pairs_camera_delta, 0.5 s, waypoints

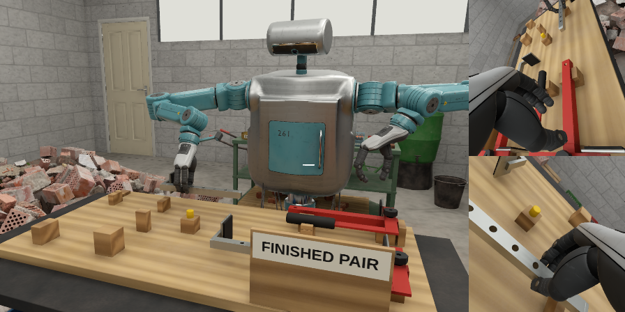R -146 99 1120, 2 96 28, -33 27 -90, 14, tips 15 32 125, 21 61 125, 4 61 125. L 366 52 956, 0 98 21, 99 -3 16, 40, tips 15 -19 125, 21 -75 125, 4 -74 126. Base. Camera 1222, 0 -98 -22

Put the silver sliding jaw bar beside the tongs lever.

R: position x=+131 y=+38 z=-38 rotation rx=+0.7 ry=-0.1 rz=-0.4 grip=-14 thumb thumb_x=+2 thumb_y=+25 thumb_z=-10 index index_x=-1 index_y=-14 index_z=-5 middle middle_x=+0 middle_y=-8 middle_z=-3 | L: position x=+0 y=+0 z=+0 rotation rx=+0.0 ry=+0.0 rz=+0.1 grip=-1 thumb thumb_x=+0 thumb_y=+0 thumb_z=+0 index index_x=+0 index_y=+0 index_z=+0 middle middle_x=+0 middle_y=+0 middle_z=+0 | base forward=+0 left=+0 turn_left=+0.0
